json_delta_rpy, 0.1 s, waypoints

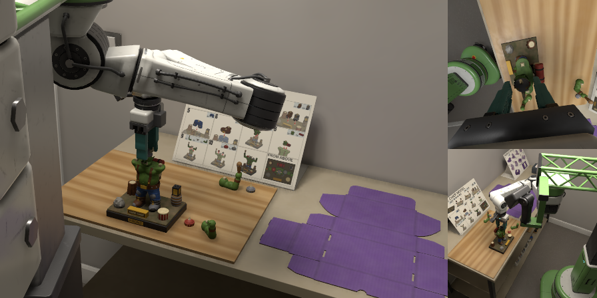R 610 -96 1042, 0 0 -100, 94 -35 0, 46. Base. Camera -626 -253 1651, 90 -3 -43, 0 -100 7

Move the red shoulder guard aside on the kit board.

{"arm": {"position": {"x": -15.1, "y": -42.9, "z": 17.5}, "rotation": {"roll": -0.1, "pitch": 0.0, "yaw": -10.9}}, "base": {"forward": -0.2, "left": 0.3, "turn_left": 0.0}}
